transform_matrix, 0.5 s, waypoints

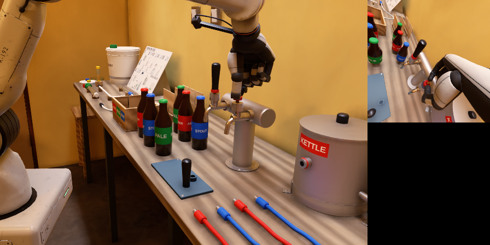R 666 178 245, -1 0 -100, 46 89 -1, 7, tips 24 46 155, 26 84 156, 9 64 90, -15 61 79, -31 60 72. Base. Camera 449 -704 467, 7 95 -31, 100 -6 1
matrix: -0.887 0.461 -0.013 0.666 0.461 0.888 -0.001 0.178 0.011 -0.007 -1.000 0.245; gripper: 0.007; thumb: 0.024 0.046 0.155; index: 0.026 0.084 0.156; middle: 0.009 0.064 0.090; ring: -0.015 0.061 0.079; little: -0.031 0.060 0.072
base: 0.000 0.000 0.000

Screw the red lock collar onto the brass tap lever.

matrix: -0.449 0.893 -0.006 0.664 0.893 0.449 0.000 0.174 0.003 -0.005 -1.000 0.243; gripper: 0.000; thumb: 0.026 0.051 0.152; index: 0.026 0.080 0.154; middle: 0.009 0.064 0.089; little: -0.030 0.059 0.072
